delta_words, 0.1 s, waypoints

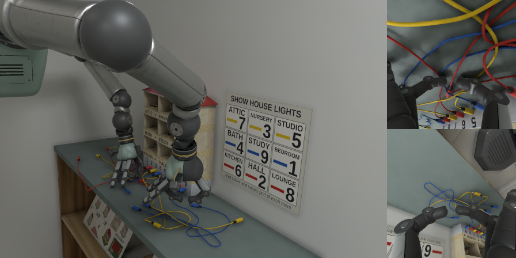R -5 411 833, 4 97 25, -98 0 18, 12, tips 0 -16 129, 23 100 132, 0 14 131, -23 103 129. L -208 539 1267, 22 96 -15, 44 4 90, 14, tips 0 17 129, 23 -103 129, 0 -15 130, -23 -102 130. Base. Camera 542, 1 25 97, 100 -4 0

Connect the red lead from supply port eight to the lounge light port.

R right 1 cw 1t500500500i500504497m500500500r500499501 L right 10 down 2 near 7 tipaway 0 open 1t500500500i500500500m500499500r500500500 B500500500
